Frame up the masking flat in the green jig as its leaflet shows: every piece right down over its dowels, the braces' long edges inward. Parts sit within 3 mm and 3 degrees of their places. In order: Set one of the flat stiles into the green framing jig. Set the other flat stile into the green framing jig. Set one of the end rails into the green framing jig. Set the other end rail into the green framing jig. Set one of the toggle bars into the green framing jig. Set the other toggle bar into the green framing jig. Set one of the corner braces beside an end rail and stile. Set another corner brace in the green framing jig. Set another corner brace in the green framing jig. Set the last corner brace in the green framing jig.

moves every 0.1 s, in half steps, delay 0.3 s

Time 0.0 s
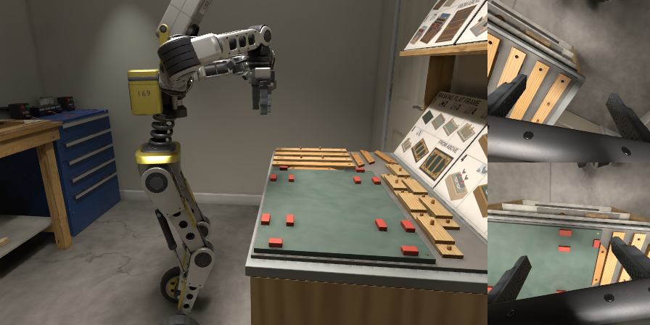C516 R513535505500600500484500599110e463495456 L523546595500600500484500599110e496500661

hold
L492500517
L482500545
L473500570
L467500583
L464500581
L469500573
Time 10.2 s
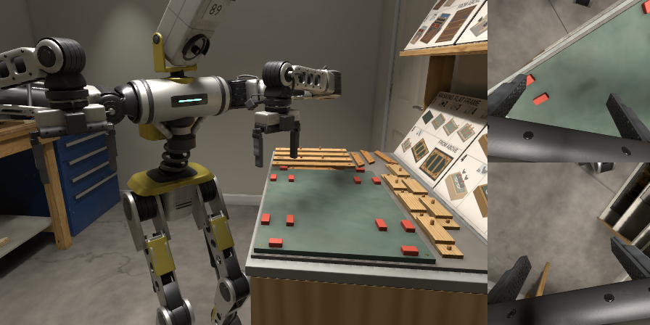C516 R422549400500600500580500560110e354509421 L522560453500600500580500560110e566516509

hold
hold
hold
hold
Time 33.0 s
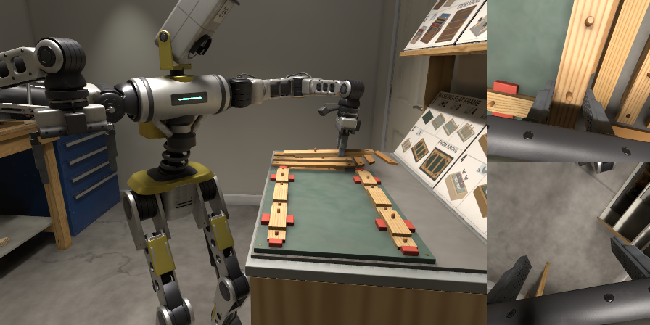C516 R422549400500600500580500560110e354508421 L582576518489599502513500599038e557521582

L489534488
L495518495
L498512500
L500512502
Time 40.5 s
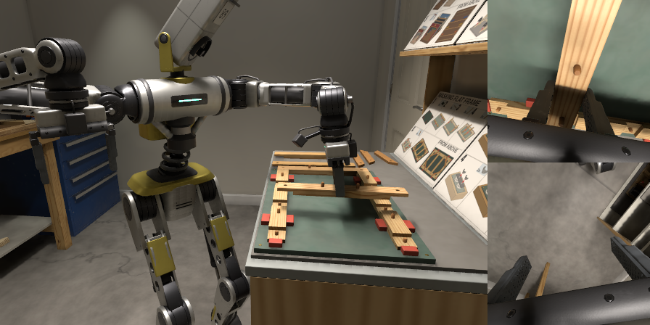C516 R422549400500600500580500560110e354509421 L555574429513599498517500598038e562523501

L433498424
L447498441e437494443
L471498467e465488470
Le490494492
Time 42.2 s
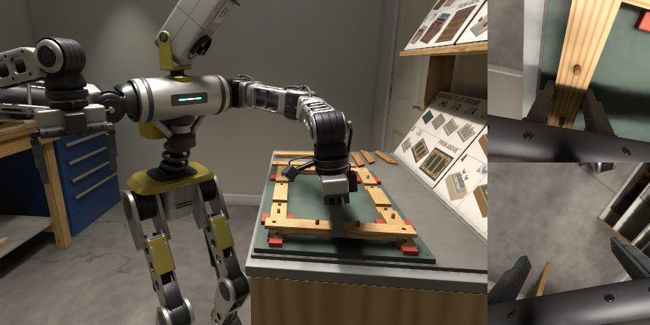C516 R422549400500600500580500560110e354508421 L550585403513599498515500599038e540528476

L500512500
L500510500
hold
hold
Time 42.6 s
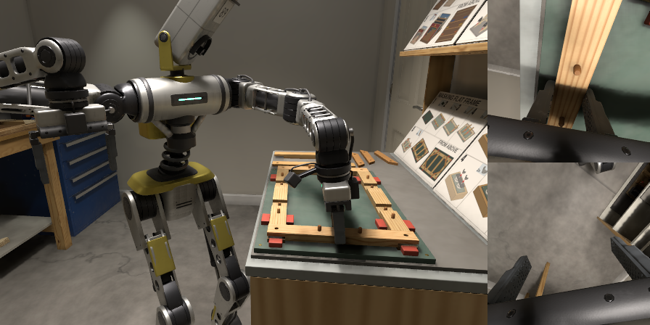C516 R422549400500600500580500560110e354508421 L550588403513599498515500599038e539529476

L500502500500500500510
hold
hold
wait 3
L500494500
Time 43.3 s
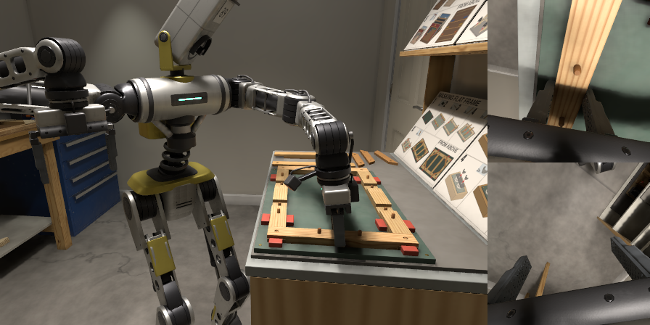C516 R422549400500600500580500560110e354508421 L550589403513599498515500599038e539529476

L500464500
L502432508
L508426539500500502500
Re498500500 L515436573501498504503e579468566
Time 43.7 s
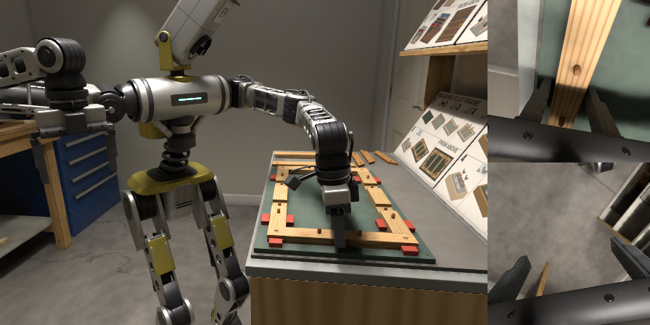C516 R422549400500600500580500560110e354508421 L550586403513599498515500599048e540528476

L522458600501498506500e590478590
L524482616503500505500
L525496623503500505500
L526502625502500508500
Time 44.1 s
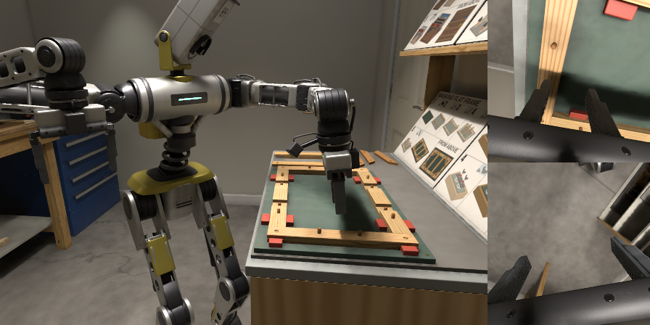C516 R422549400500600500580500560110e354508421 L553572417512599498515501599048e555522490

L526502625502500508500
L526502625504500507500
L526502625504500507500e525498621
L524502626504500507500
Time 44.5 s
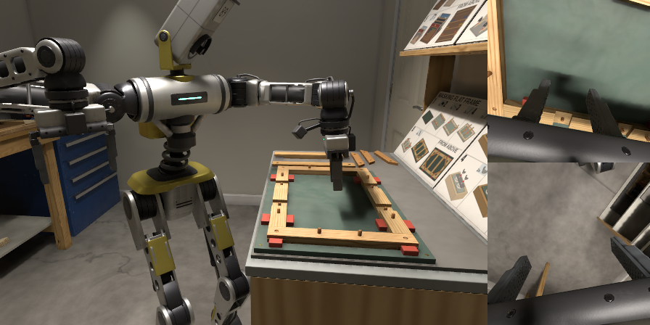C516 R422549400500600500580500560110e354508421 L559571447507600498515501599051e568524515

L526502625502500508500
L526502625502500508500
L526502625504500507500
L525502623504500507500
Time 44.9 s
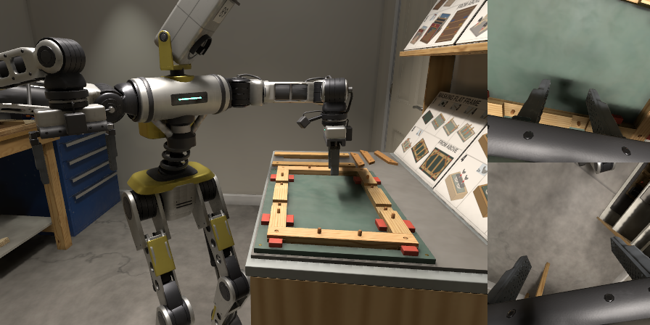C516 R422549400500600500580500560110e354508421 L564571471503600499515501599051e571523543

L525502623502500508500
L525502623501500506500
L525500623503500505500
L525500623504500507500
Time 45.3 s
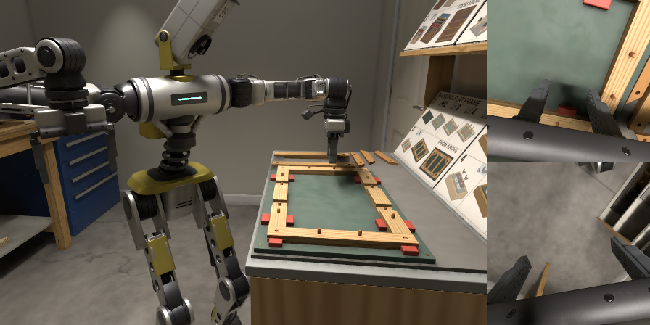C516 R422549400500600500580500560110e354508421 L569571498498600500515501599051e564522570

L527500623502500508500e430492579
L525500623501498506500e427494570
L525500621501500506500e432496557
L525500621503500505500e438498545
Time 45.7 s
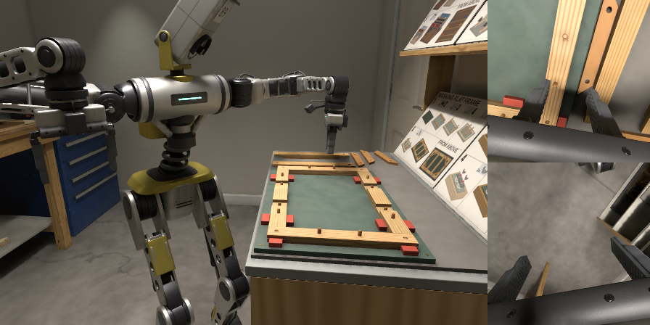C516 R422549400500600500580500560110e354508421 L575571526493600501515500599051e549520591

L527500621503500505500
L527500621501500506500
L522500610501500504500
L518500590502500502500
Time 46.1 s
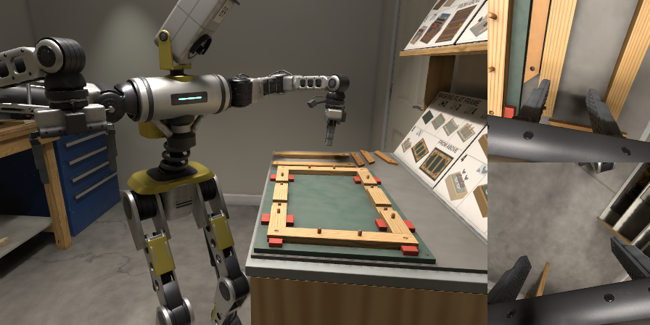C516 R422549400500600500580500560110e354508421 L580571553488599501515500599051e535519602

L511500555
hold
L502500502
L502500498
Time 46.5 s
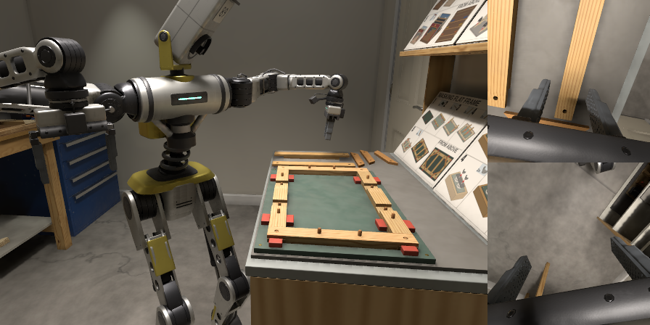C516 R422549400500600500580500560110e354508421 L584571572486599502514500599051e528517605

hold
hold
L480516502
L460534506
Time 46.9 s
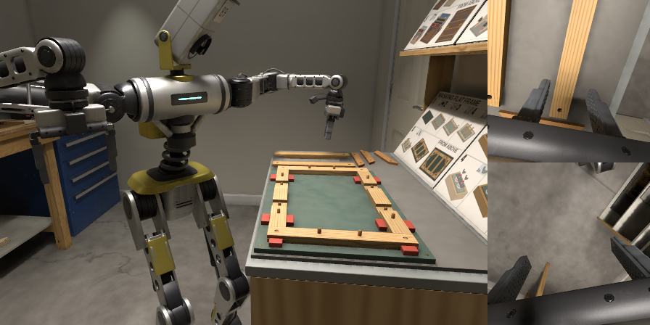C516 R422549400500600500580500560110e354508421 L584571572486599502515500599051e528517605

L449542508e457508517
L446544507e453512518
L454552505
L468558504
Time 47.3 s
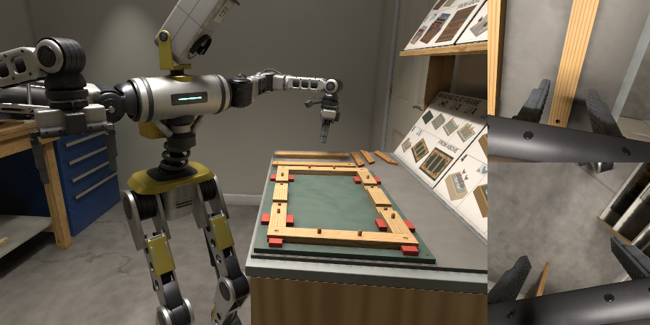C516 R422549400500600500580500560110e354508421 L577577573486599503515499599051e522518607

L482548504
L494532501
L498518500
L500508500
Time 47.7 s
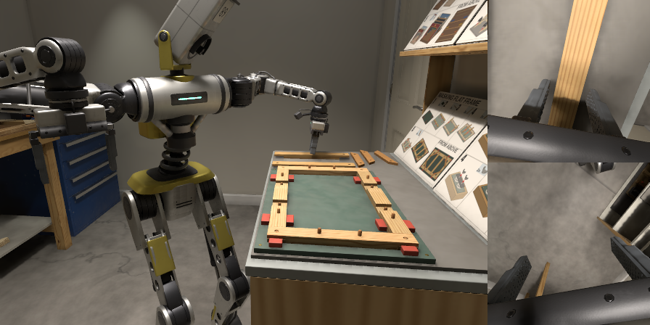C516 R422549400500600500580500560110e354508421 L570589574486599502515500599051e517519609

hold
L502502500
L500502500500500500460
L500500500500500500460
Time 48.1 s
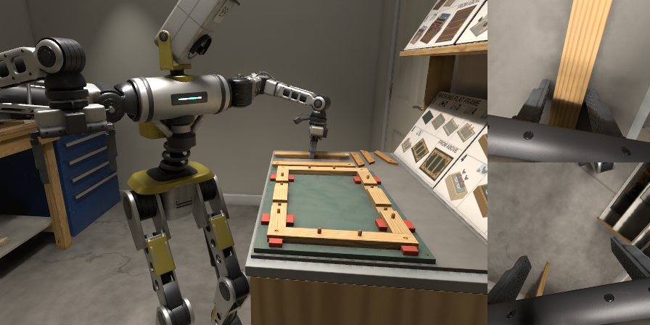C516 R422549400500600500580500560110e354508421 L569591574486599502515500599051e517519609

L500498500500500500463
hold
L500500500
hold
hold
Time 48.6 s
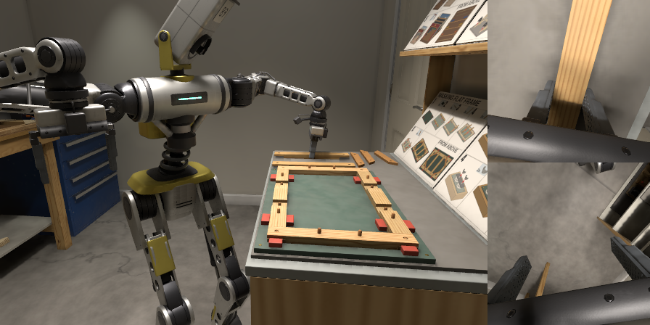C516 R422549400500600500580500560110e354508421 L570592574486599503515500599038e517519609

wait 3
L500468498
L498436492e492494502
L491426465500498500500e500498500
L482434432500496500500
L476456405500496502500
L472480393
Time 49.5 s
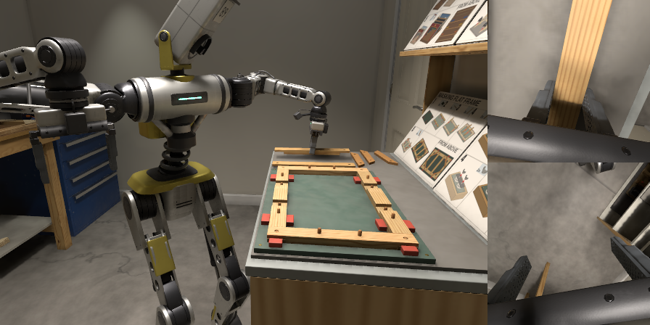C516 R422549400500600500580500560110e354508421 L569583573487599502514500599038e516518609

L471494388
L471500388e576510464
L473500387e583512455
L473500387e588512443
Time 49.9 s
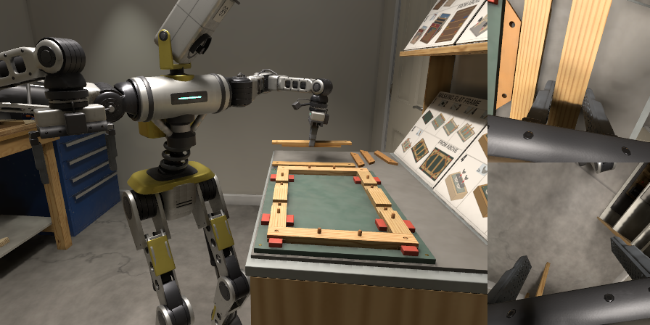C516 R422549400500600500580500560110e354508421 L564574552486599503512499599038e528517605

L471500386
L473498387
L471500388
L471500388
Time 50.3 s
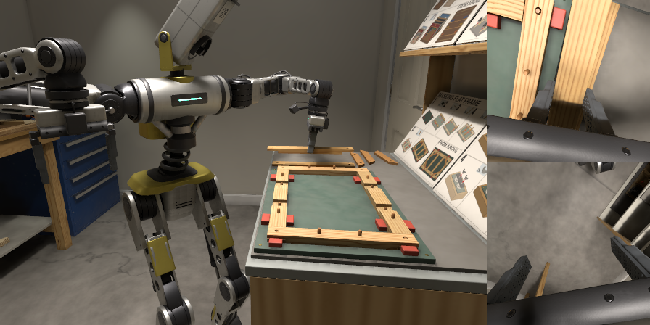C516 R422549400500600500580500560110e354508421 L558575527486599502512499599038e548520592

L473500387
L473500389
L476500405
L481498426
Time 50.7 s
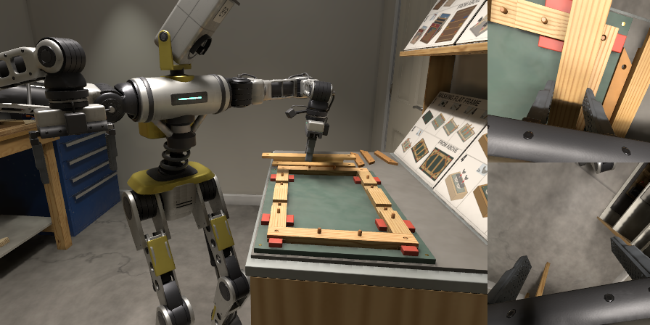C516 R422549400500600500580500560110e354508421 L551575502486599502512499599038e565523569

L490498459
L497500486
Le500494502
hold
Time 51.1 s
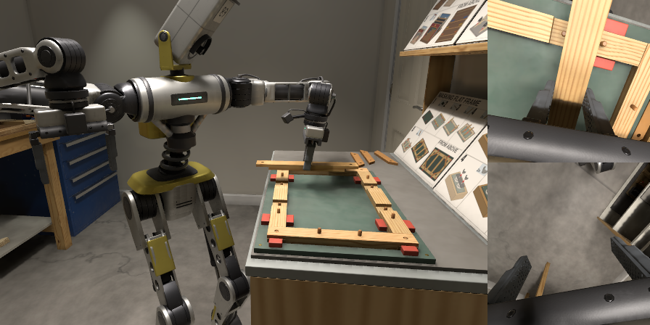C516 R422549400500600500580500560110e354508421 L547574483486599502512500599038e570525551

hold
L519508494500504500500
L540516488500506500500
L552524483
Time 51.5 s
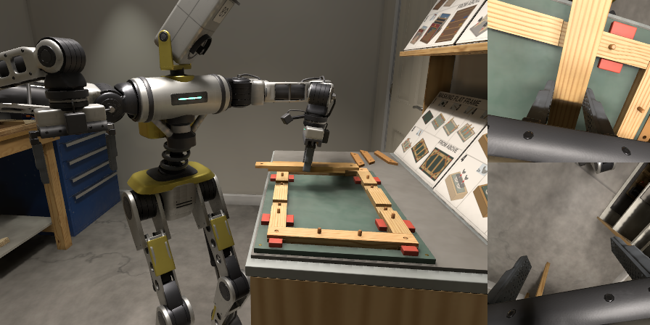C516 R422549400500600500580500560110e354508421 L547575482486599502512500599038e570524551

L555528481500502498500
L546534485
L531536490
L517528494
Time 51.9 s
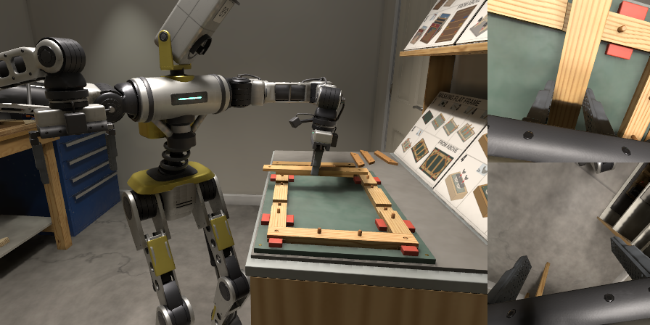C516 R422549400500600500580500560110e354508421 L556579479486599502515500599038e571526549

L505516497
L500510498
L498512500
L498514500
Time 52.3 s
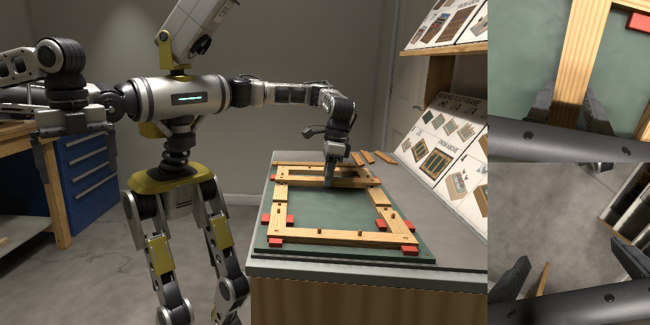C516 R422549400500600500580500560110e354508421 L561585477486599502515500599038e571528548

L500512500
L500506500
L500502500
hold
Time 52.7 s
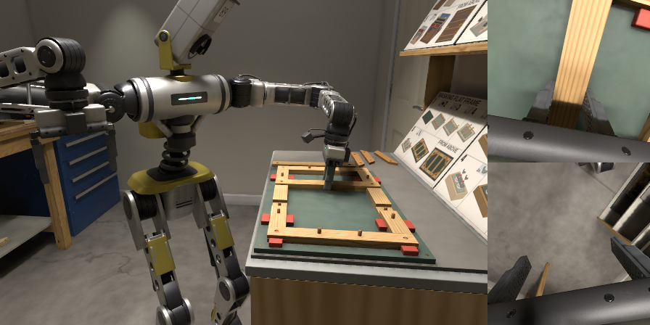C516 R422549400500600500580500560110e354508421 L561588477487599502515500599038e571528548

hold
L500502500500500500510
hold
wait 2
L500480500
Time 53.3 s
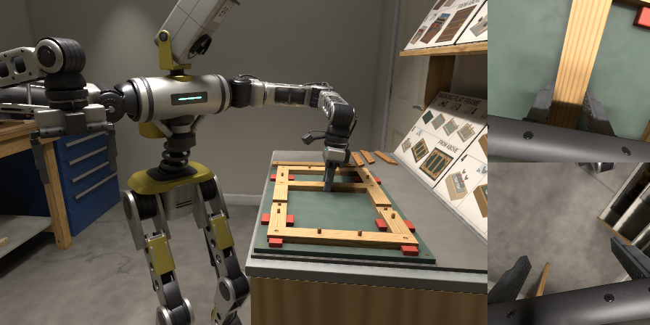C516 R422549400500600500580500560110e354508421 L561589477486599502515500599048e571529548

L500446502
L505426524500500498500
L513428563499500496500
L522446598499500494503
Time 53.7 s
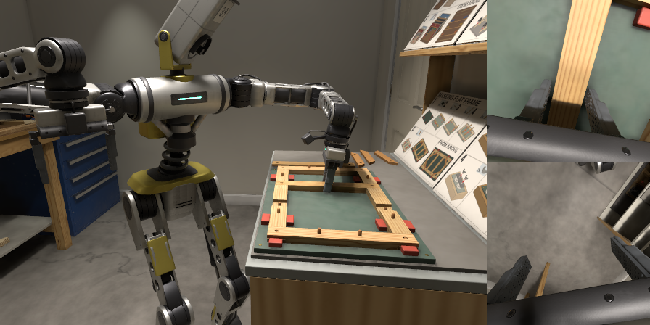C516 R422549400500600500580500560110e354508421 L561586477486599502515500599048e571527548

L526472615500500492500
L525492621500500492500
L525500623500500492500
L527500623500500492500e424490607
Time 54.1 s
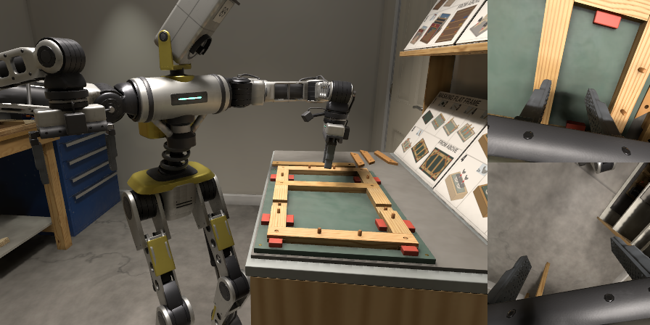C516 R422549400500600500580500560110e354508421 L565572493490600501515501599051e565523567

L527500623498498490500e414496599
L525500613498498492500
L520502596
L514502567
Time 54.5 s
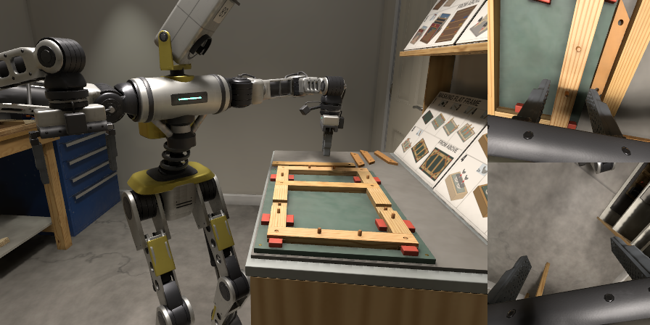C516 R422549400500600500580500560110e354508421 L571572520497600500515500599051e548521592

L506500529502500500500
L501500506
hold
hold
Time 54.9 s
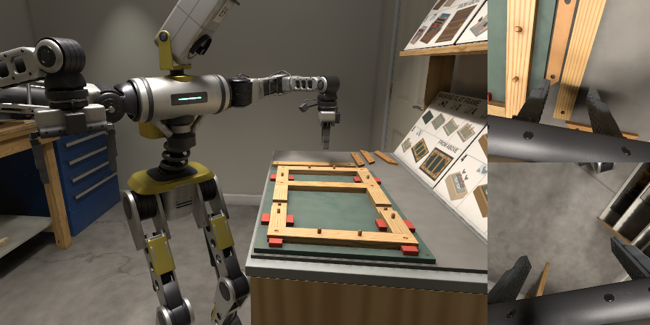C516 R422549400500600500580500560110e354508421 L574572538500600500514501599051e537520600

L482522502
L462546506
L456560507
L460564506e480500512
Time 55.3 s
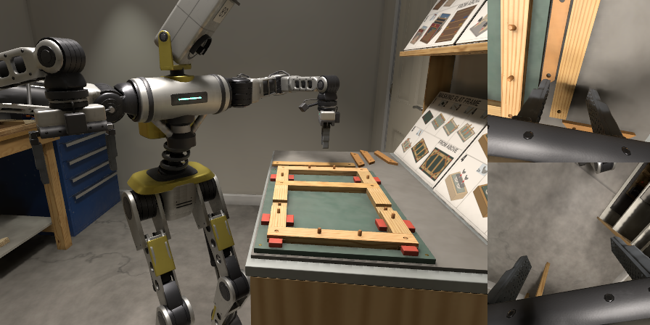C516 R422549400500600500580500560110e354508421 L574572538500600500514500599051e536519601

L476554503
L490538502
L496522501
L500510500
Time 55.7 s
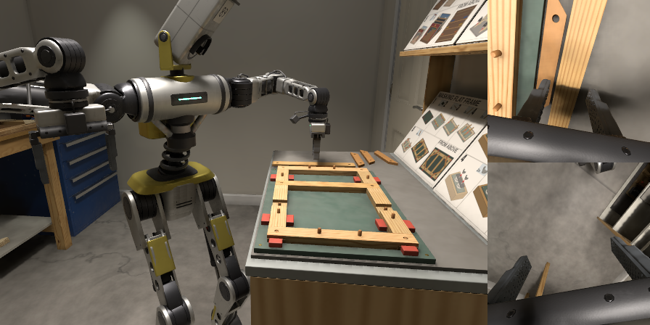C516 R422549400500600500580500560110e354509421 L565586540500600500514500599051e533519603

hold
hold
L500500500500500500460
L500500500500500500460
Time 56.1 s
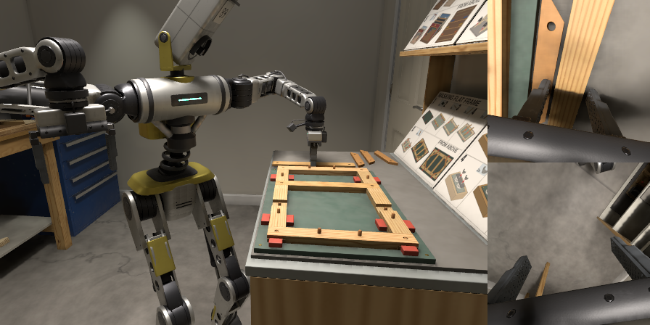C516 R422549400500600500580500560110e354508421 L564590540500600500514500599051e533518602

L500500500500500500463
hold
hold
hold
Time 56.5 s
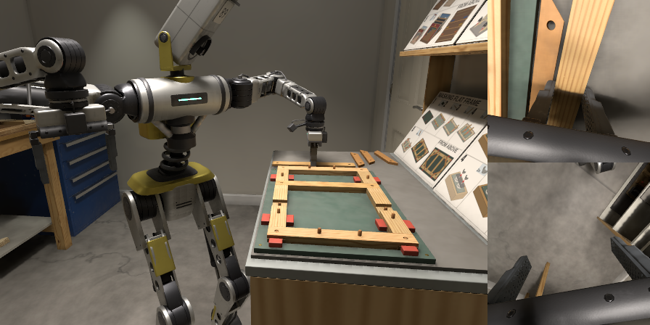C516 R422549400500600500580500560110e354508421 L564590540500600500514500599037e533518602

L500466498500498500500
L500434492500496500500
L500424461
L503434424
L505460395
L505482383
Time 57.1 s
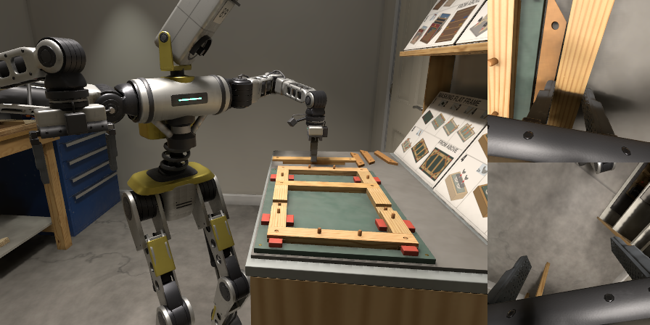C516 R422549400500600500580500560110e354508421 L564580538500600500512500599037e535519602

L504494379
L506498378
Re500498500 L506500378e569506386
L504500379
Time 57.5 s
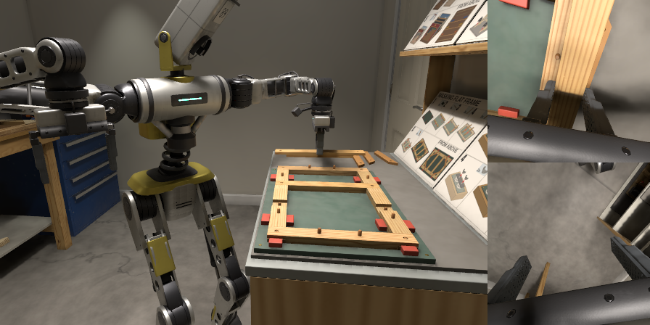C516 R422549400500600500580500560110e354508421 L565573515500600501513499599037e556521583

L504500379
L504502379
L506500378
L506498380
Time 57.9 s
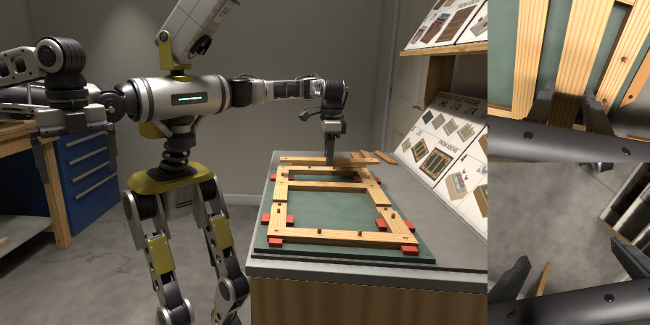C516 R422549400500600500580500560110e354508421 L566573488500600501513499599037e569523556

L505500397
L504500420e494492422
L503500454e495490456
Le498500488
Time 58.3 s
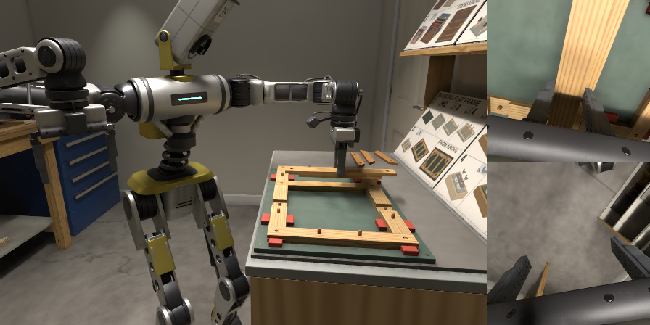C516 R422549400500600500580500560110e354508421 L567573462499600501513499599037e571524531

hold
hold
hold
hold
